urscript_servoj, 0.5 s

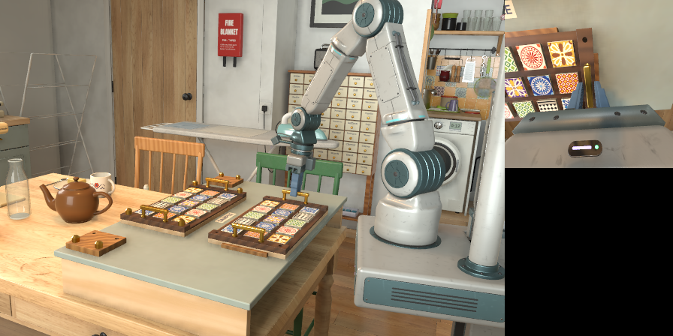R joints 42 17 3 130 2 28 -30, 360 -241 169, 8 -2 -100, -20 -98 0, 20. Torso joints 516. Base. Camera 201 1093 556, 21 -95 -23, -97 -23 4
servoj([0.7412, 0.3012, 0.0509, 2.2756, 0.0404, 0.4938, -0.5305])
rq_move(208)
set_torso([0.516])
set_base([0.000, 0.000, 0.0000])

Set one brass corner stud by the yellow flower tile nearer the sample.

servoj([0.7160, 0.3787, 0.0252, 2.0532, 0.0523, 0.5871, -0.4428])
rq_move(180)
set_base([0.000, 0.000, -0.0004])
